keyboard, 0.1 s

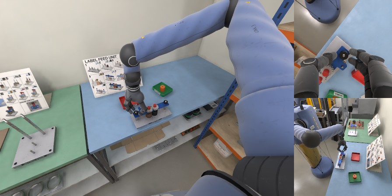R -69 564 465, 0 100 0, -89 0 45, 34, tips 0 -29 177, 15 27 178, -15 27 178. Base. Camera 673, 0 70 72, 100 0 0

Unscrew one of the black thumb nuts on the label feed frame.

> x1
